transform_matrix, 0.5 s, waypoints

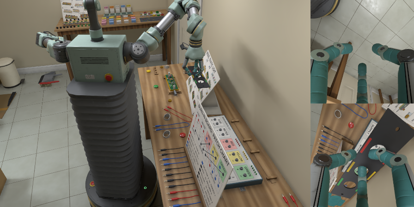R -42 -506 389, 0 0 -100, 26 -96 0, 25, tips 0 -20 146, 17 10 147, -18 11 146. L 458 271 76, 0 0 -100, 2 100 0, 41, tips 0 29 147, 25 -14 146, -25 -14 146. Base. Camera -1181 -469 1016, 80 12 -58, 12 -99 -4
right matrix: 0.965 0.263 -0.001 -0.042 0.263 -0.965 0.004 -0.506 0.000 -0.004 -1.000 0.389; gripper: 0.025; thumb: 0.000 -0.020 0.146; index: 0.017 0.010 0.147; middle: -0.018 0.011 0.146
left matrix: -1.000 0.018 -0.001 0.458 0.018 1.000 0.003 0.271 0.001 0.003 -1.000 0.076; gripper: 0.041; thumb: 0.000 0.029 0.147; index: 0.025 -0.014 0.146; middle: -0.025 -0.014 0.146
base: 0.000 0.000 0.000

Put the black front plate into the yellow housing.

right matrix: 0.965 0.262 0.004 -0.042 0.262 -0.965 0.004 -0.506 0.005 -0.003 -1.000 0.389; gripper: 0.010; thumb: 0.000 -0.017 0.144; index: 0.009 0.007 0.143; middle: -0.010 0.007 0.143
left matrix: -1.000 0.007 -0.002 0.457 0.007 1.000 0.000 0.272 0.002 0.000 -1.000 0.076; thumb: 0.000 0.028 0.146; middle: -0.025 -0.015 0.146
base: 0.112 0.028 0.001
